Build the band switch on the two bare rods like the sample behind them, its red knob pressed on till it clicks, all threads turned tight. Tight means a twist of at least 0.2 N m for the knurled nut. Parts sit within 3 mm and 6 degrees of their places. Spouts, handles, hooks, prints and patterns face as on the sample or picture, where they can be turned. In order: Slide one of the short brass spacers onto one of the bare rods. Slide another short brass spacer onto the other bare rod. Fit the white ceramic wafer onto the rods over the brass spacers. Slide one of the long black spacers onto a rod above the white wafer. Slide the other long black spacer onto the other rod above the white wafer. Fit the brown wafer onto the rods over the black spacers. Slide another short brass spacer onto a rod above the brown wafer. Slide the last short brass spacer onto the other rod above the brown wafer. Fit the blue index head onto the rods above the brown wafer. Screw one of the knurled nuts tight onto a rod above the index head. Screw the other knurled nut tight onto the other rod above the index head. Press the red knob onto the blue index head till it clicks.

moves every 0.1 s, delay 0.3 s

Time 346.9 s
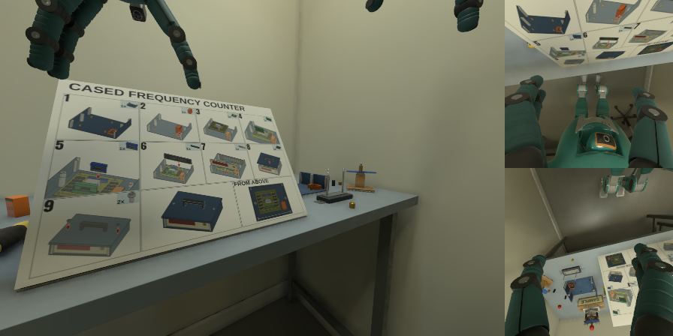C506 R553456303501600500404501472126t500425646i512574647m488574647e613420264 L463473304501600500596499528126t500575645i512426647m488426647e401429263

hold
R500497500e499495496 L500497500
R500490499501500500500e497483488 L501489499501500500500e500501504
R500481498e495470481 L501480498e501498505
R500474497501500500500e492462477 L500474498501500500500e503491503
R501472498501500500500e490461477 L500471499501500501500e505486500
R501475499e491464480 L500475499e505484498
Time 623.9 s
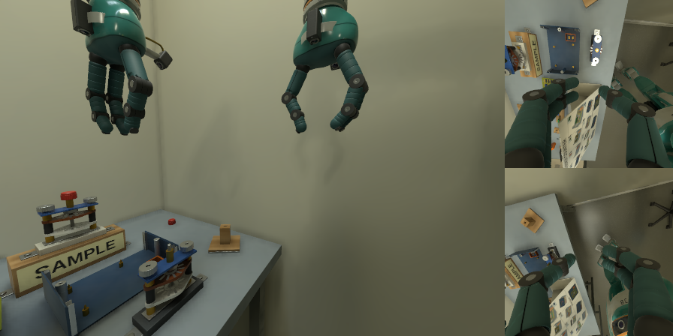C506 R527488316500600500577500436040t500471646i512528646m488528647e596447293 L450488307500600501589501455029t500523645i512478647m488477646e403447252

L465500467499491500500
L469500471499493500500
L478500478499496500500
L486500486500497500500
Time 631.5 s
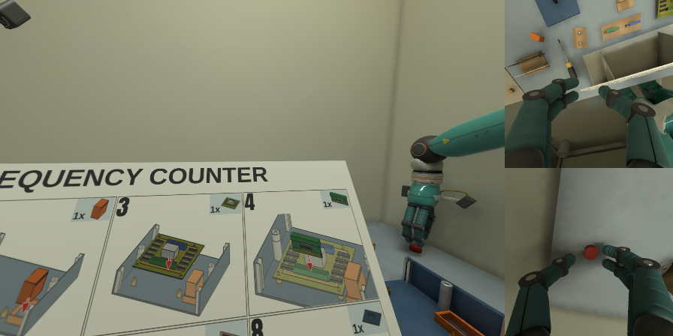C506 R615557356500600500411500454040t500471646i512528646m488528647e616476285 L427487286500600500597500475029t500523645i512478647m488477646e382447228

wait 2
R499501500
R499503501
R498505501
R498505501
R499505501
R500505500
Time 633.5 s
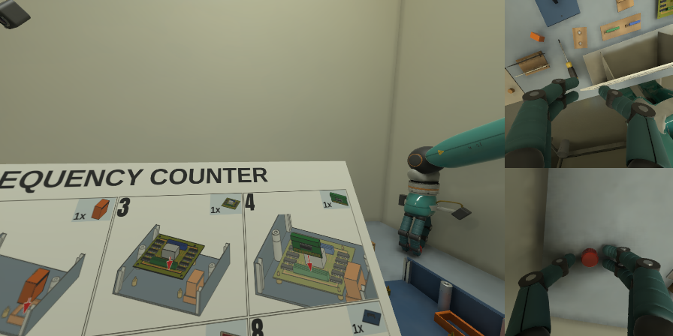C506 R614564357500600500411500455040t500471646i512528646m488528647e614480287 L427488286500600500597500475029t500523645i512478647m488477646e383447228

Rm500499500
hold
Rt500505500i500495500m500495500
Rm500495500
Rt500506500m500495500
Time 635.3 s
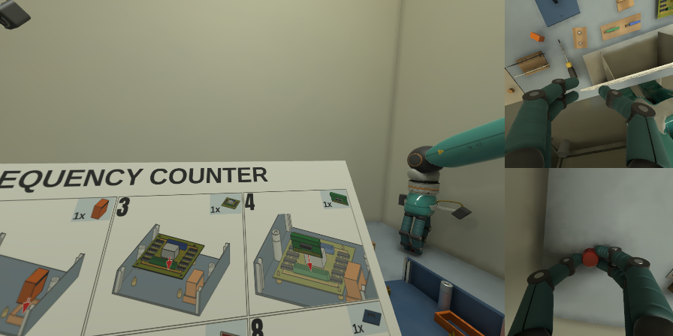C506 R614564357500600500411500455017t500483646i512518647m488517647e614480287 L427487286500600500597500475029t500523645i512478647m488477646e382447228

Rm500490497
hold
Rt500512495i500491497m500489496
R500497500t500513495
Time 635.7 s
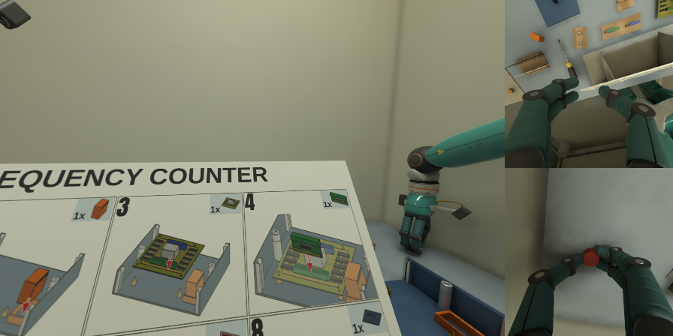C506 R614564357500600500411500455017t500484645i512517646m488517647e614480287 L427487286500600500597500475029t500523645i512478647m488477646e382447228

R500490500
R498481499i500490497
R490472497m500488496
R482467495500498500500t500514495
R476465494500494500500
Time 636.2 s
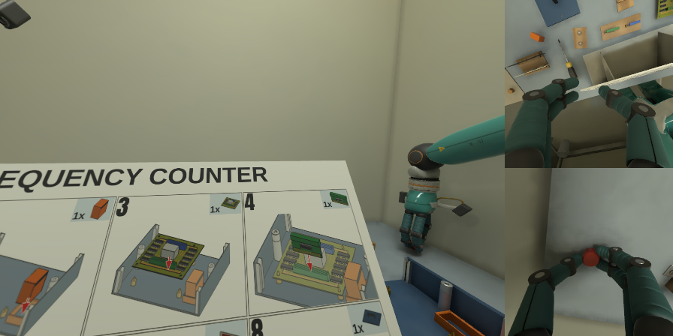C506 R613559357500600500411500455016t500484645i512517646m488517647e615477286 L427487286500600500597500475029t500523645i512478647m488477646e382447228

R473463492500490500500t500514494i500489496
R474458490500486500500
R475454489500481500500t500515494m500487496
R476453488499478500500
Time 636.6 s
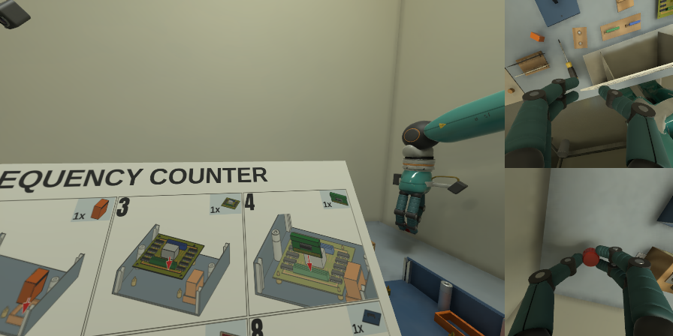C506 R604544354500600500415500448016t500484645i512517646m488517647e618469283 L427487286500600500597500475029t500523645i512478647m488477646e382447228

R476454488499476500500
R475454489500474500500
R473456488500472500500
R470459486499470500500
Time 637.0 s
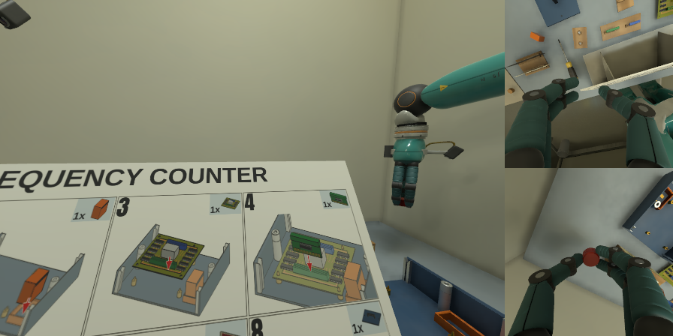C506 R593524349500600501436501424016t500484645i512517646m488517647e620461280 L427487286500600500597500475029t500523645i512478647m488477646e382447228

R466465484499467500500
R460472482500466500500e492489504
R456481480500467500500
R453491479499469500500
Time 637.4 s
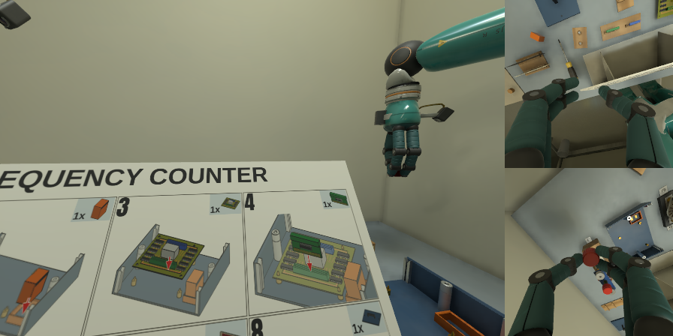C506 R580506343501600500477501403016t500484645i512517646m488517647e618456280 L427487286500600500597500475029t500523645i512478647m488477646e382447228

R453502479499474500500
R457508481500480501500
R464510483500485501500
R474510488499491500500
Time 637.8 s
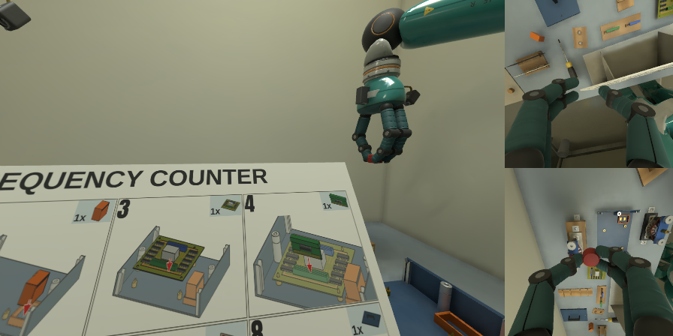C506 R560502334501600500522500402016t500484645i512517646m488517647e613454284 L427488286500600500597500475029t500523645i512478647m488477646e383447228

R484507493500496500500
hold
hold
hold
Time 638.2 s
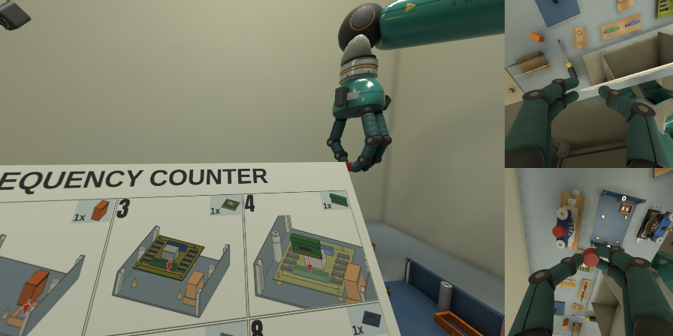C506 R548506329501600501537500407016t500484645i512517646m488517647e609455288 L427488286500600500597500475029t500523645i512478647m488477646e383447228

R500500500 B498501498
B489505490
B476512477
B463518464
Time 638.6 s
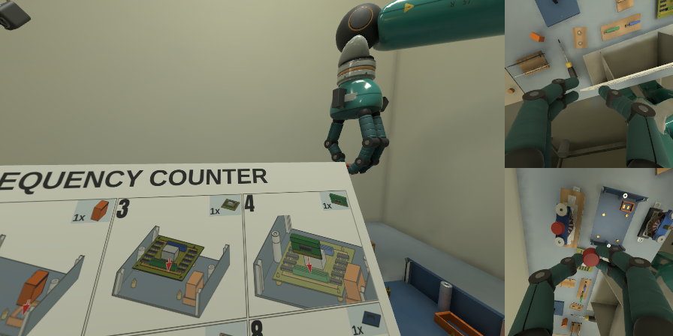C506 R548506329500600501537500407016t500484645i512517646m488517647e609455287 L427488286500600500597500475029t500523645i512478647m488477646e382447228

B454523456
B449526451
B450526451
B454523455
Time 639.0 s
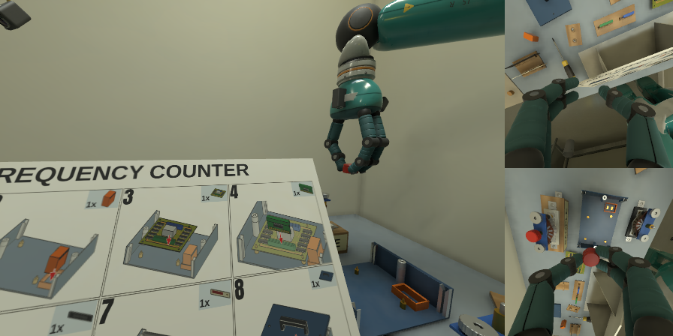C506 R548506329500600501537500407016t500484645i512517646m488517647e609455287 L427488286500600500597500475029t500523645i512478647m488477646e382447228

B463519463
Rt500514494i500488495m500487495 B475513475
B489506488
hold
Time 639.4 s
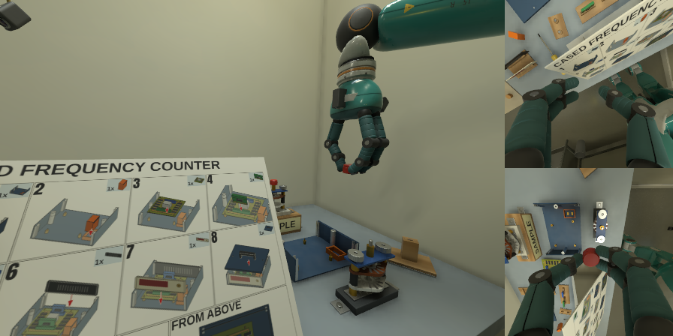C506 R548505329500600501537501407016t500484645i512517646m488517647e609456288 L427488285500600500597500475029t500523645i512478647m488477646e383448229

hold
R501501502499500500500
R500498498
hold
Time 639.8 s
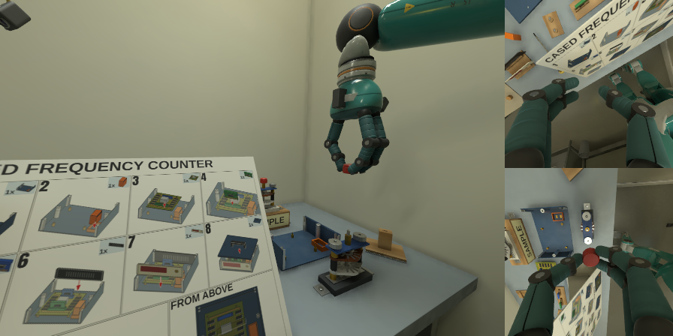C506 R548506329500600500537500407016t500484645i512517646m488517647e609455287 L427488286500600500597500475029t500523645i512478647m488477646e383447228

hold
hold
hold
hold
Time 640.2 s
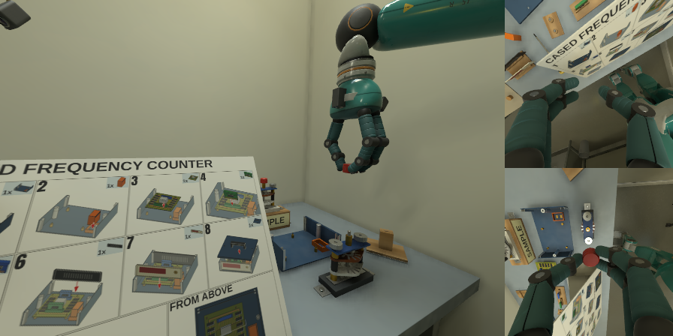C506 R548505329500600500537500407016t500484645i512517646m488517647e609455288 L427488286500600500597500475029t500523645i512478647m488477646e383447228

R500507500
R500518500
R500531501
R501541501
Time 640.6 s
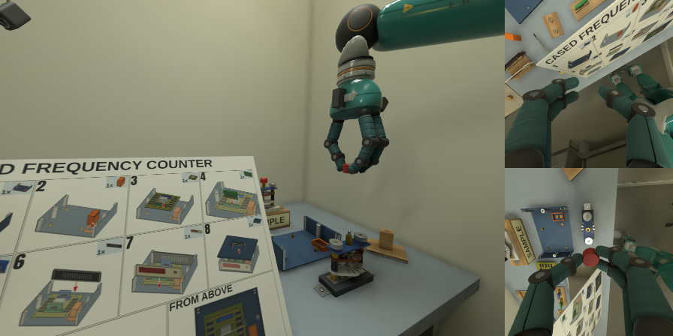C506 R548507329500600500537500407016t500484645i512517646m488517647e609456288 L427488286500600500597500475029t500523645i512478647m488477646e383447228

R500545501
R500543501
R500533500
R501521500
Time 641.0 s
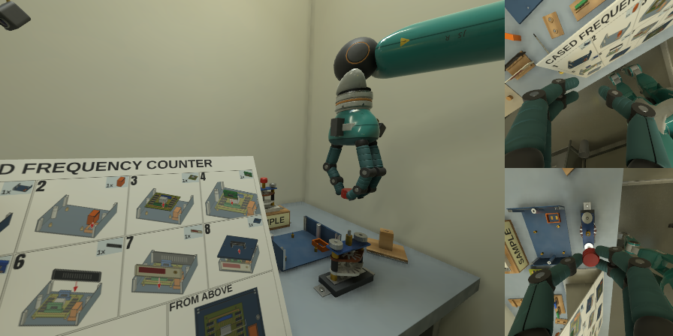C506 R548523329500600500537500407016t500484645i512517646m488517647e610462289 L427488286500600500597500475029t500523645i512478647m488477646e383447228

R500510500
hold
hold
hold
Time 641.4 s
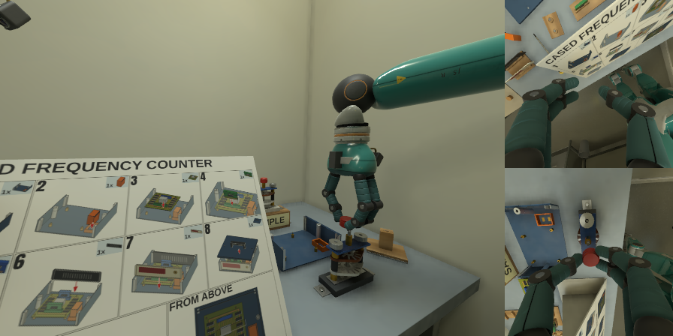C506 R548533329500600500537500407016t500484645i512517646m488517647e610466289 L427488286500600500597500475029t500523645i512478647m488477646e383447228

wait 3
R501500501t500521490i500483493m500482492
R503501502t500523489i500481492m500480491
R505502503t500524488m500480491
R505502503i500481492
R504501502
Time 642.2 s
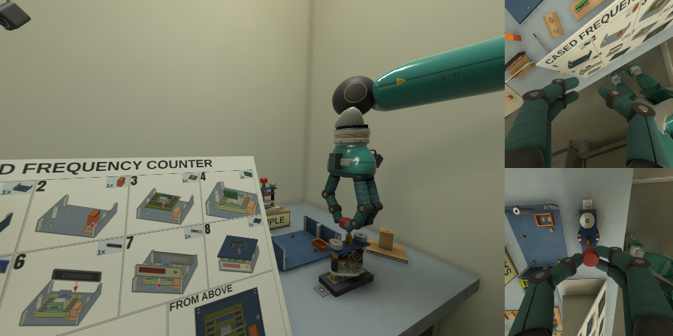C506 R548533330500600500537500407015t500484645i512517646m488516646e610466289 L427488286500600500597500475029t500523645i512478647m488477646e383447228

R504501502
R504502502
R503504502
R501504501
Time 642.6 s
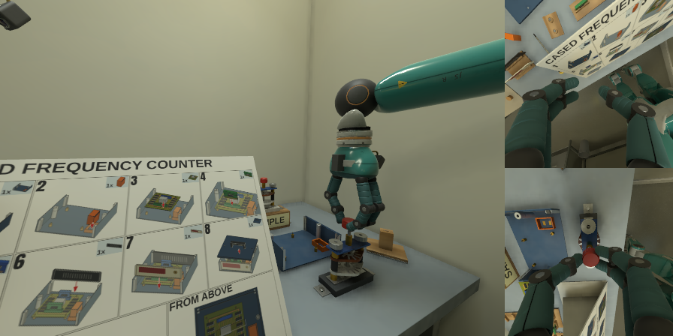C506 R550534331500600500537500407015t500484645i512517646m488516646e611467289 L427488286500600500597500475029t500523645i512478647m488477646e383447228

R500503501
R500503500
R500503500
R500504500
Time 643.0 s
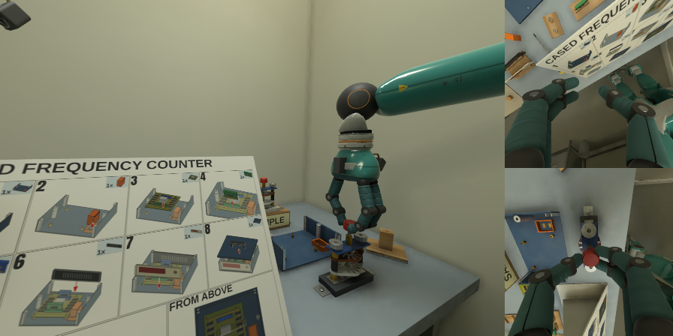C506 R551536331500600500537500407015t500484645i512517646m488516646e611467289 L427488286500600500597500475029t500523645i512478647m488477646e383447228

R500506500
R501507500
R501506500
R501504500
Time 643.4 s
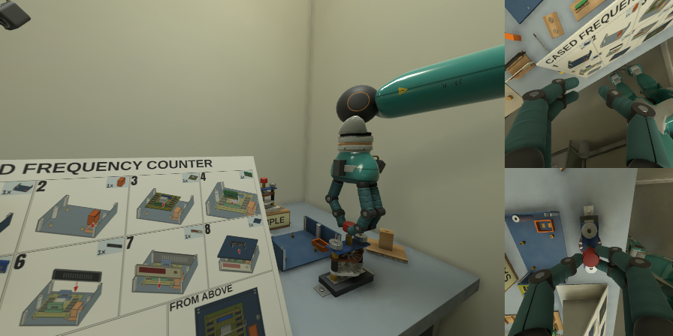C506 R551537331500600500537500407015t500484645i512517646m488516646e611468289 L427488286500600500597500475029t500523645i512478647m488477646e383447228

R501503500
hold
hold
R501504500t500529484i500476489m500476489
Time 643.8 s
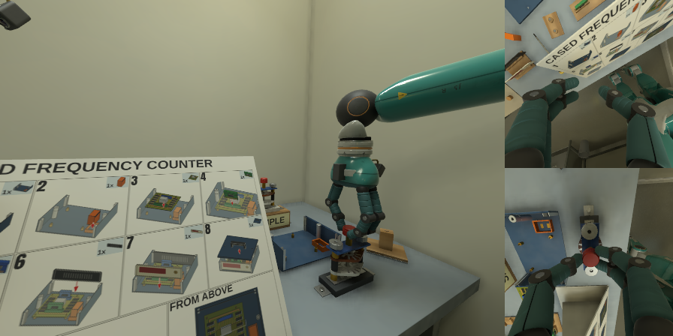C506 R551538331500600500537500407015t500484645i512517646m488516646e611468289 L427488286500600500597500475029t500523645i512478647m488477646e383447228

R501506500t500530483i500475488m500475489
R501508500
R501510500t500530483
R501511500
R501512500
Rt500531482i500476490
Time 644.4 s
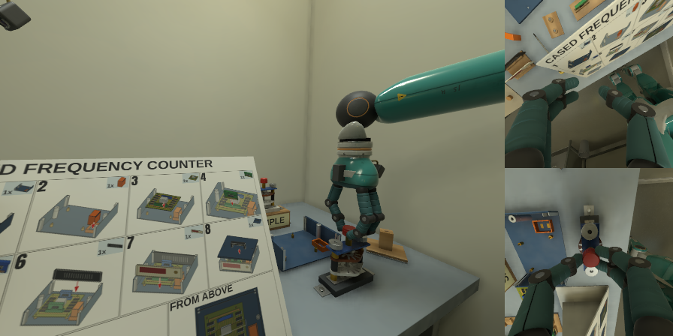C506 R551539332500600501537501407014t500485645i512517645m488516646e611469289 L427488286500600500597500475029t500523645i512478647m488477646e383447228

hold
hold
hold
R502508499
R502506499
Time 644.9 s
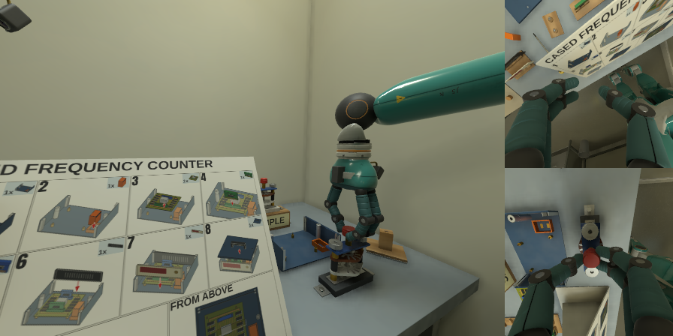C506 R551540332500600500537500407014t500486644i512517645m488516646e611469290 L427488286500600500597500475029t500523645i512478647m488477646e383448229

R502504499
R502502499
R502500499
R502498499e500495499
hold
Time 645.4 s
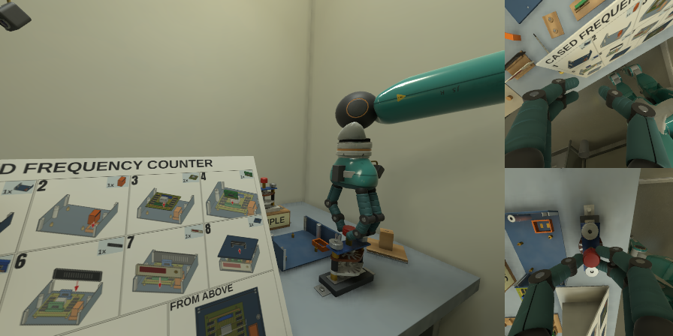C506 R551539332500600500537500407014t500486644i512517645m488516646e611469289 L427488286500600500597500475029t500523645i512478647m488477646e383447228

hold
hold
R502498500t500524488i500481493m500481492
Rt500509497i500494498m500493498
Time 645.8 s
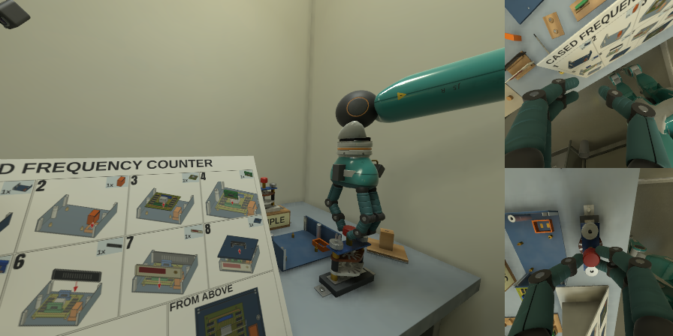C506 R551539331500600500537500407014t500485645i512517646m488516646e611468289 L427488285500600500597500475029t500523645i512478647m488477646e383447228

R502497500t500499500i500501500m500501500
Rt500498500i500502500m500502500
R501497500t500498499i500503500m500503499
R501496500t500497499i500504500m500503499
R500492500t500494499i500505500m500506499
R500486500t500494500i500503500m500505500
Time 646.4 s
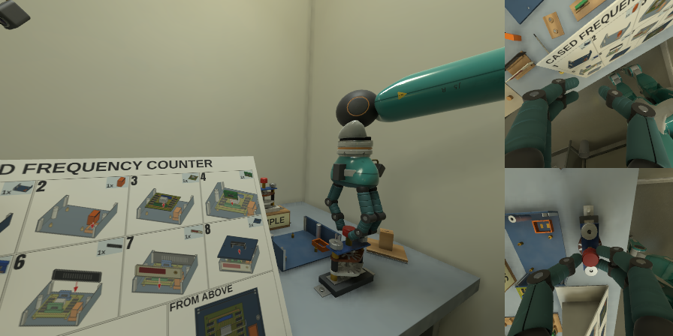C506 R551538331500600500537500407021t500481645i512519646m488519647e611468289 L427488285500600500597500475029t500523645i512478647m488477646e383447228

R500477500m500503500
R500470500t500498501
R500466500
R500467499
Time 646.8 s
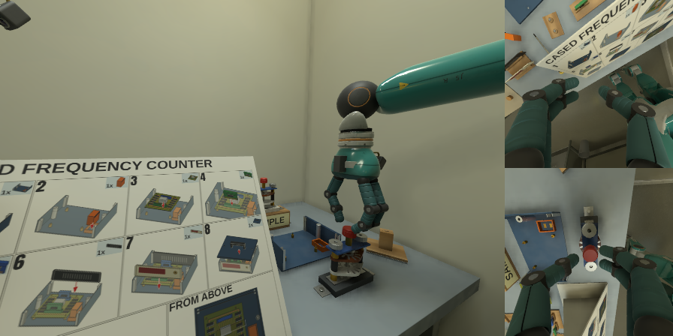C506 R551532331500600500537500407031t500476645i512523646m488524646e611465288 L427488286500600500597500475029t500523645i512478647m488477646e383447228

R500475499
R500484500
R500492500
hold
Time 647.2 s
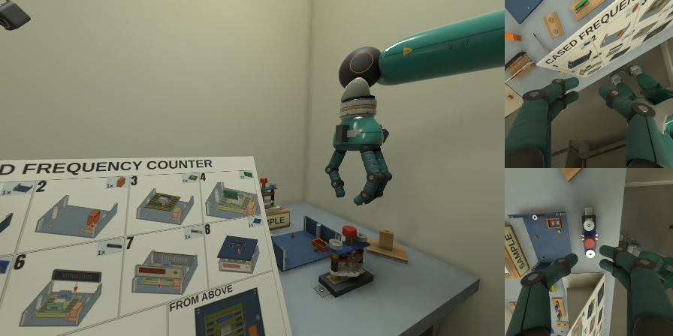C506 R551518331500600500537500407032t500475645i512523646m488524646e611460287 L427488286500600500597500475029t500523645i512478647m488477646e383447228

hold
hold
hold
hold
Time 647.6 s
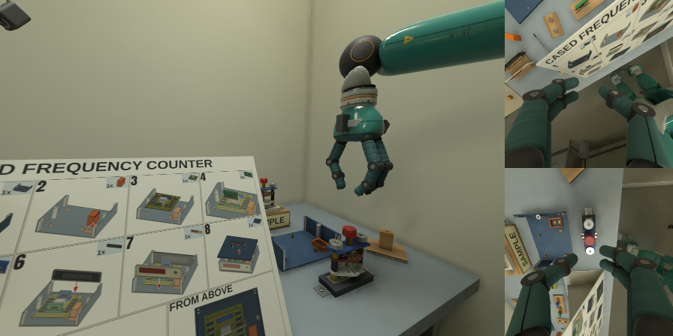C506 R551516331500600500537500407032t500475646i512523646m488524646e611460287 L427488286500600500597500475029t500523645i512478647m488477646e383447228

hold
hold
hold
hold
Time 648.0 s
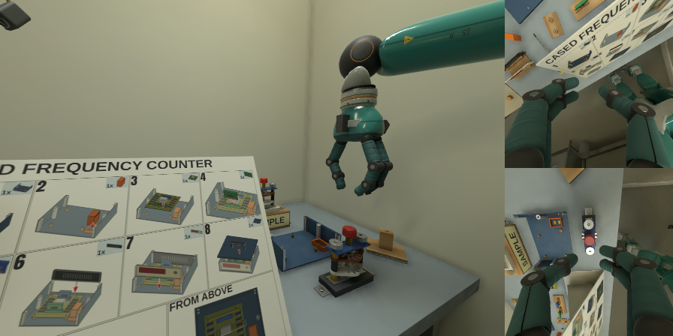C506 R551516331500600500537500407032t500475646i512523646m488524646e611460287 L427488286500600500597500475029t500523645i512478647m488477646e383447228

hold
hold
hold
hold
